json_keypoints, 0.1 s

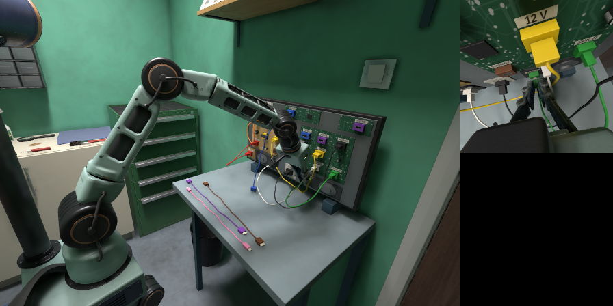R 683 -204 108, 56 -7 -83, -13 -99 -1, 12. Base. Camera -14 -516 488, 65 67 -37, 72 -69 2
{"arm": {"points": [616.2, -196.1, 206.8, 685.2, -188.3, 107.6, 681.0, -219.8, 107.4]}, "base": [0.0, 0.0, 0.000]}

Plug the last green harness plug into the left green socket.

{"arm": {"points": [618.3, -196.6, 205.6, 687.0, -194.7, 106.6, 684.4, -214.5, 106.5]}, "base": [0.1, 0.0, 0.000]}
